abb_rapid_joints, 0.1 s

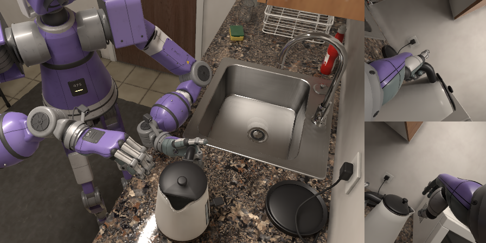R joints 83 34 -67 117 -153 45 -129, 513 75 1224, 50 46 -73, 53 50 68, 47, tips 13 16 124, 23 77 128, 3 77 126, -13 76 122. L joints 29 47 -57 119 116 80 12, 478 212 1103, 93 -29 24, -29 -96 -2, 0, tips 61 -98 79, 22 -46 79, 5 -45 71, -12 -50 72. Torso joints 518. Camera 918 8 1805, -63 26 -73, 40 92 -1
T_ROB_R: MoveAbsJ [83.4,33.7,-66.7,116.9,-153.4,44.7,-128.8], vmax, fine, tool0;
T_ROB_R: g_MoveTo 46.7;
T_ROB_R: Set_thumb [13.4,15.6,124.0];
T_ROB_R: Set_index [22.7,77.2,127.5];
T_ROB_R: Set_middle [2.8,77.3,126.4];
T_ROB_R: Set_ring [-12.7,76.0,122.2];
T_ROB_L: MoveAbsJ [29.5,46.7,-56.6,119.3,116.1,80.4,12.4], vmax, fine, tool0;
T_ROB_L: g_MoveTo 0.0;
T_ROB_L: Set_thumb [60.8,-97.6,79.1];
T_ROB_L: Set_index [21.7,-46.2,78.6];
T_ROB_L: Set_middle [5.2,-45.3,71.3];
T_ROB_L: Set_ring [-12.2,-50.2,72.5];
Set_torso [517.6];

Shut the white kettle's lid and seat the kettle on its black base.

T_ROB_R: MoveAbsJ [83.1,33.7,-66.8,116.9,-153.6,44.6,-128.7], vmax, fine, tool0;
T_ROB_R: g_MoveTo 53.8;
T_ROB_R: Set_thumb [14.2,11.5,123.8];
T_ROB_R: Set_index [22.1,81.4,126.1];
T_ROB_R: Set_middle [3.4,81.3,125.5];
T_ROB_R: Set_ring [-12.2,80.7,121.8];
T_ROB_L: MoveAbsJ [30.8,48.8,-54.3,119.7,118.4,82.7,13.0], vmax, fine, tool0;
T_ROB_L: Set_thumb [56.8,-99.6,78.1];
T_ROB_L: Set_index [21.7,-46.8,77.1];
T_ROB_L: Set_middle [5.5,-46.8,70.6];
T_ROB_L: Set_ring [-12.2,-50.3,72.0];
